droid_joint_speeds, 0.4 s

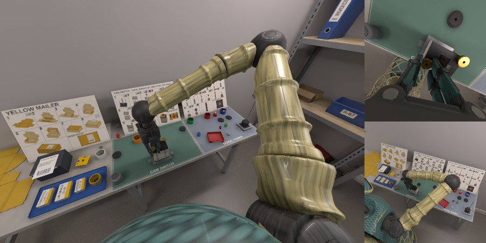R joints 120 32 63 130 -75 -67 -104, 516 -27 133, -1 0 -100, 21 -98 -1, 22. Torso joints 541. Base. Camera 129 -31 637, 70 -27 -66, -36 -93 0

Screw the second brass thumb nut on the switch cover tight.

[0.15, -0.12, -0.15, -0.03, 0.09, 0.15, 1.90, 0.84, -0.001, 0.000, 0.000, 0.000]
